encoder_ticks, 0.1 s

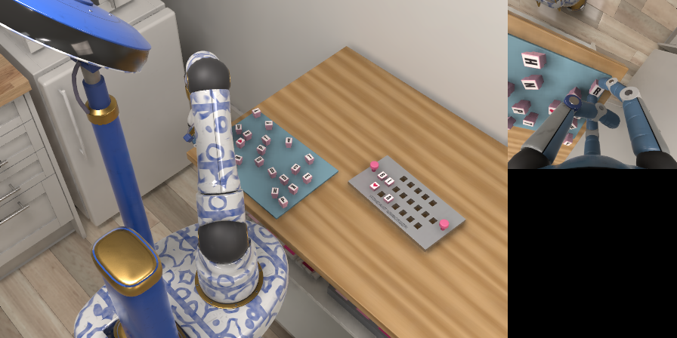R joints -52 42 7 96 -8 43 -20, 329 418 41, 0 0 -100, 11 99 0, 29, tips 0 29 102, 17 10 151, -17 9 151. Torso joints 582. Base. Camera -415 -717 1513, 40 50 -76, 75 -66 -5
1454,2529,2130,3135,1961,2534,1816,29,0,29,102,17,10,151,-17,9,151,582,0,0,2048

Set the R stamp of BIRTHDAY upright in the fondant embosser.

1459,2506,2135,3132,1966,2563,1814,14,0,28,102,9,9,149,-9,9,149,582,0,0,2048
